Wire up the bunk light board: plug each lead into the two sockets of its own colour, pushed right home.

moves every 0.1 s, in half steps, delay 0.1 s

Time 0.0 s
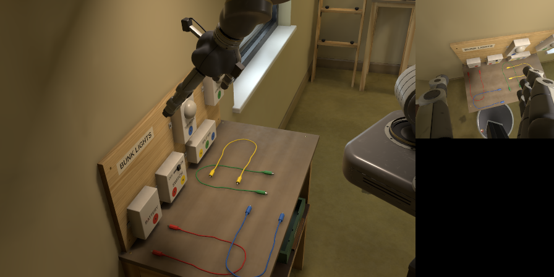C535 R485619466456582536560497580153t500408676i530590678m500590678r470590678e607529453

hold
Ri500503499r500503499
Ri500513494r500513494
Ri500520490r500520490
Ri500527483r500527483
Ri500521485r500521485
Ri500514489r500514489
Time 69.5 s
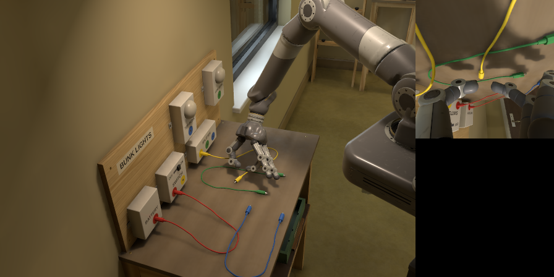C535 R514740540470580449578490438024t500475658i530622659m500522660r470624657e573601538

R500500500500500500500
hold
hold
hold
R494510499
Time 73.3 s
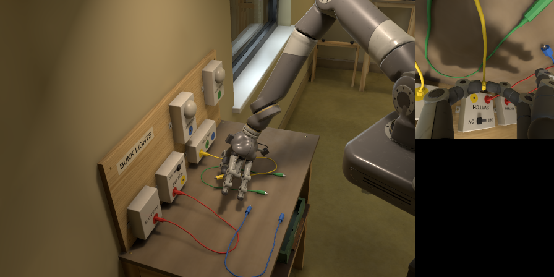C535 R497736525447583483517491402006t500483658i530610668m500512661r470610668e590597544

R484496486500524500500i500496502r500495503e594596543
R482494489502526500500t500511494i500494504m500484490r500493504
R474496480502534500500t500511493i500492504m500483489r500493504
R468494475502544498500r500494503e497566507
R461498474502548498500t500512493i500495502m500481489r500494503e453538496
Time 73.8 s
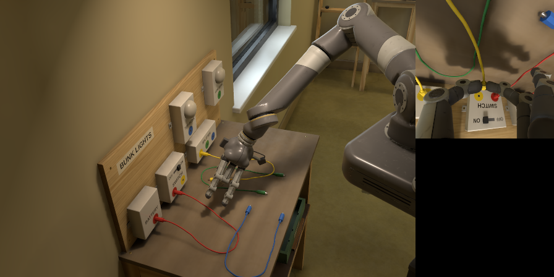C535 R491734521446584500487492401006t500483658i530600673m500512660r470602673e604620551

R446508480502544500500t500513492i500496502m500481488
R440520490500534500500i500498501m500480488r500498501
R452522504500518500500i500501500m500479487r500501500
R471518509t500514491i500503499m500479486r500502499
R487510504i500503498m500478486r500503498
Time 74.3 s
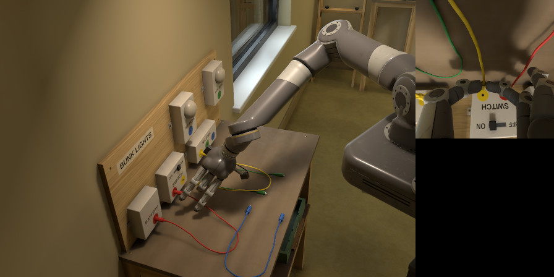C535 R478738520448584514463493408006t500483659i530600674m500512661r470599674e589629548

R496502501500500500500t500515490i500501499m500478485r500501499
Rt500513492i500497502m500481488r500497501
Rt500510494i500494503m500485491r500494503
Ri500512493r500511494
Ri500518489r500518489
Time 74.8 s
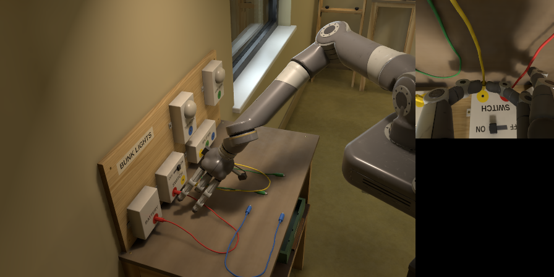C535 R477739520448584514463492408006t500483659i530599674m500512661r470599674e589629548

Ri500518489r500518489
Ri500517487r500517488
Ri500512490r500512490
Rr500508493
hold
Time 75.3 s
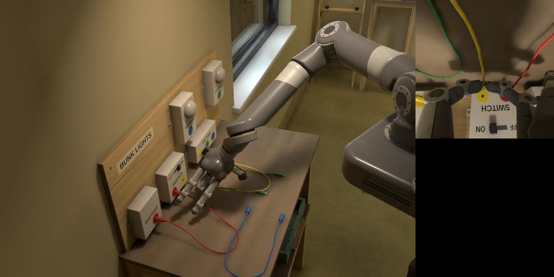C535 R477739520448584514463492408006t500483659i530625657m500512661r470624657e589629548

hold
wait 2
R487492506502500500500
R472486513
R468488513
R474494512
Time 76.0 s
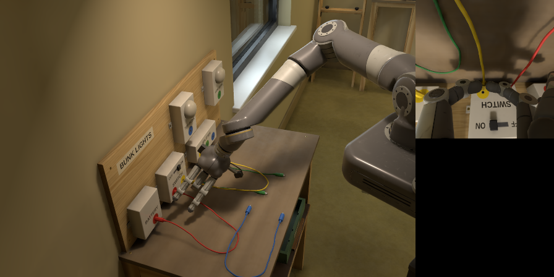C535 R473737522448584515463493407006t500483659i530626656m500512661r470626656e585627547

R481498509
R488500504
hold
R500500500
hold
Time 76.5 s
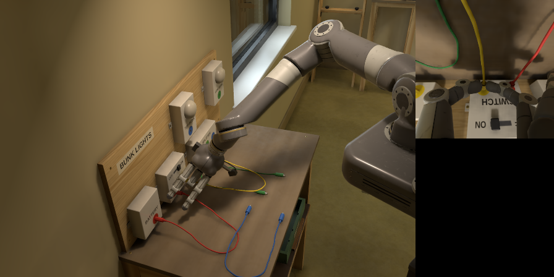C535 R470736523448584515463493408006t500483659i530626656m500512661r470626656e583627546

hold
Rt500505498i500497503m500494497r500497503
Rt500508496i500493506m500489494r500493506
R498500500t500511494i500493506m500484491r500493506
R494500503i500492506r500492506
R492500503t500512493i500492506m500483489r500492506
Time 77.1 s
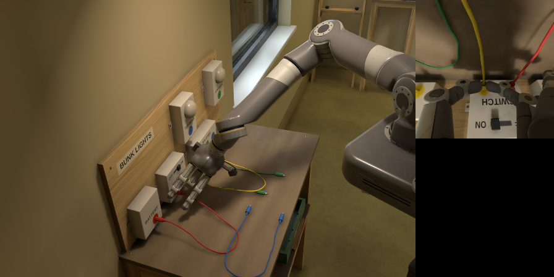C535 R470736523448584515463493408006t500483659i530618662m500512661r470618662e583627546

R492498503t500514492i500492506m500480487r500492506
R492498503t500516490i500492505m500477484r500492505
R490500504t500517489i500492505m500474482r500492505
R488500504t500519487i500492505m500472479r500492505
R488500504t500521486i500492505m500469477r500492505
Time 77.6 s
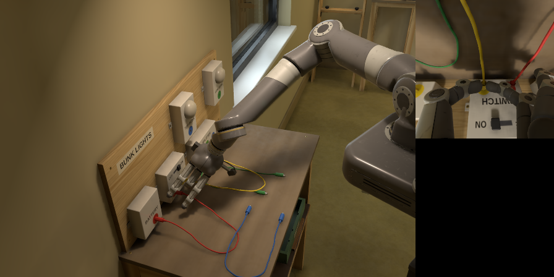C535 R469736524448584515462493408006t500483659i530606670m500512661r470606670e582627546

Ri500492505r500492505
Ri500493504r500492504
Rr500493503
R491500506
Rr500493504
R489500506
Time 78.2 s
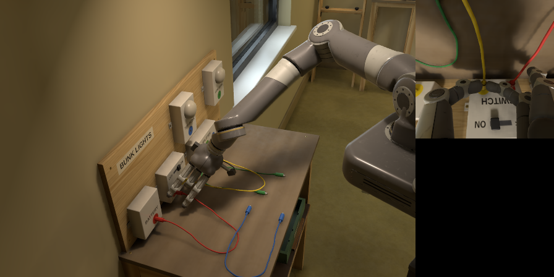C535 R469736523448584515463493407006t500483659i530597676m500512661r470603672e582627546

R487500508i500499500r500492504
Rr500494503
R485500509
R483500509i500499500r500493503
R481500509
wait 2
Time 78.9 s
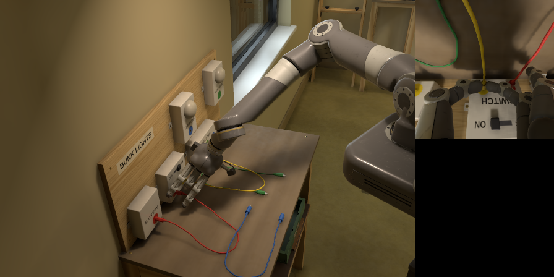C535 R468736523448584515463493407006t500483659i530595676m500512661r470603672e582627546

hold
hold
hold
R497500505t500511493m500483490r500496502
R500500502t500501500m500499500r500500501
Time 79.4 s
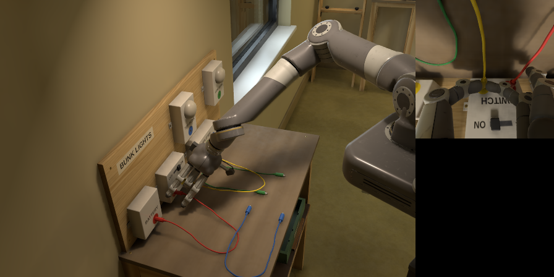C535 R467736524448584514464494407006t500483659i530595676m500512661r470604671e582627546

Rt500498500m500501500r500499500
R500502502t500497500m500503500r500499500
R500508502500500500500t500495500m500505500r500499500
R500514502500498498500t500493500i500508496m500509500r500503498
R502516500500496498500t500494499i500517491m500508500r500511493
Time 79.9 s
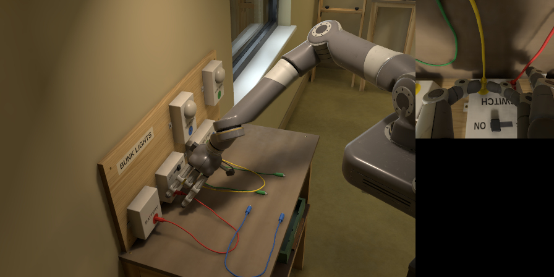C535 R467737524447584515464494407011t500480659i530595676m500514661r470606670e582627546

R502512498500496500500t500497498i500517490m500506499r500516490
Rt500499499i500516489r500514490
R500502502i500514490
hold
R500500500i500506495r500502498
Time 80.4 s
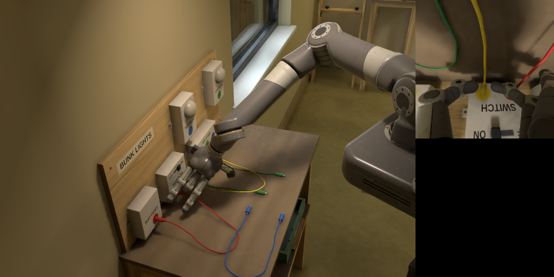C535 R468740524448584513466494406024t500475658i530621660m500522660r470623658e582629546

Rt500505500i500503498m500496500
Rt500506500m500495500
Rm500495500
Rt500504500m500495500
Rt500503500m500495500
